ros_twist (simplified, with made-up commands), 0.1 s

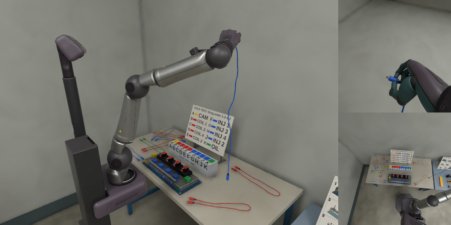R 501 -244 868, 80 44 -41, 38 15 91, 2, tips 18 34 106, 18 58 108, 6 45 63, -10 43 56, -22 42 51. Base. Camera -254 -831 903, 56 76 -32, 80 -60 -4

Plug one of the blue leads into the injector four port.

twist: {linear: {x: 0.065, y: 0.004, z: -0.019}, angular: {x: 0.10, y: 0.09, z: -0.11}}
gripper: {position: 0.000}
thumb: {thumb_x: 0.000, thumb_y: 0.000, thumb_z: 0.000}
index: {index_x: 0.000, index_y: 0.000, index_z: 0.000}
middle: {middle_x: 0.000, middle_y: 0.000, middle_z: 0.000}
ring: {ring_x: 0.000, ring_y: 0.000, ring_z: 0.000}
little: {little_x: 0.000, little_y: 0.000, little_z: 0.000}
cmd_vel: {linear: {x: 0.000, y: 0.000}, angular: {z: 0.00}}
